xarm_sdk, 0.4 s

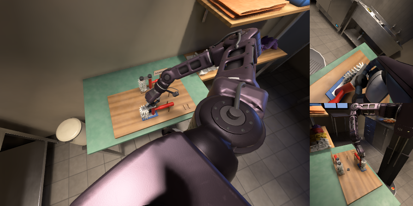R 332 -220 150, -1 -1 -100, 18 98 -1, 12, tips 14 22 90, 15 56 92, 5 38 53, -9 35 48, -18 35 43. Base. Head -39 62. Camera 99 -44 711, 37 -30 -88, -64 -77 0
arm.set_servo_cartesian([331.8, -219.7, 149.9, -179.4, -0.2, 169.4])
arm.set_gripper_position(130)
arm.move_thumb(13.6, 22.0, 90.4)
arm.move_index(14.9, 55.8, 91.5)
arm.move_middle(5.4, 38.0, 52.9)
arm.move_ring(-8.6, 34.6, 47.5)
arm.move_little(-18.2, 34.8, 42.9)
base.move(0.0, 0.0, 0.0)
head.move(-39.4, 61.6)

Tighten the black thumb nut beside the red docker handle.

arm.set_servo_cartesian([331.0, -218.7, 149.6, -179.8, -0.3, 141.4])
arm.set_gripper_position(0)
arm.move_thumb(15.6, 31.1, 86.8)
arm.move_index(16.2, 45.6, 87.2)
arm.move_middle(5.5, 38.1, 52.8)
arm.move_ring(-8.8, 35.2, 47.0)
arm.move_little(-17.7, 34.5, 43.0)
